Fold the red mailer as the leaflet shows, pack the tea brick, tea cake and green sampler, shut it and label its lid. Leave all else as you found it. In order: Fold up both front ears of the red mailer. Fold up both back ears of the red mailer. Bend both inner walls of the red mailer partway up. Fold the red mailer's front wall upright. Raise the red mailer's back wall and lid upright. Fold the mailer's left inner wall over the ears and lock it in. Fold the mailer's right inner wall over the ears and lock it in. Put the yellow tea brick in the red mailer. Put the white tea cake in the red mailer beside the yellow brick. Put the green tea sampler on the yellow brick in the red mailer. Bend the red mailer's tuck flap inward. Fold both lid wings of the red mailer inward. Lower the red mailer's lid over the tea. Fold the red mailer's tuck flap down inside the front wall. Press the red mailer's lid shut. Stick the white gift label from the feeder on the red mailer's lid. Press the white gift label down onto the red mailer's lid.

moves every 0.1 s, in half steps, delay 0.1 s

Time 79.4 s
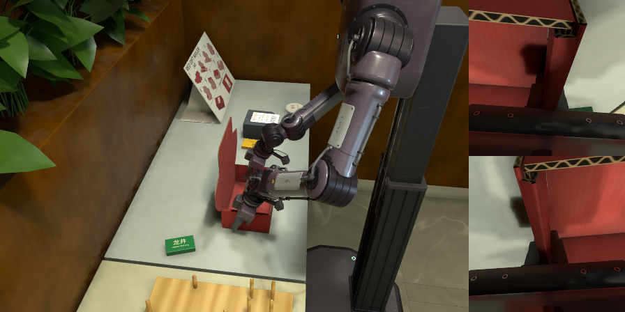C537 R501750548458591507482499402010e598659575 L491753491460591507483500402009e545648422

R496524501500500500497
R498532500
R498536500
R500536500
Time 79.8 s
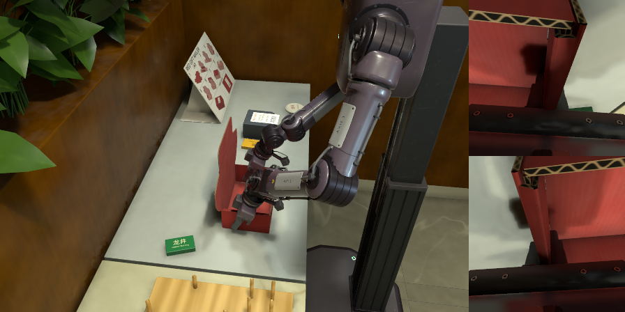C537 R501751549458590508482500402009e596659574 L491753491460591507483500402009e545648423

R500536500
R500538500
hold
hold
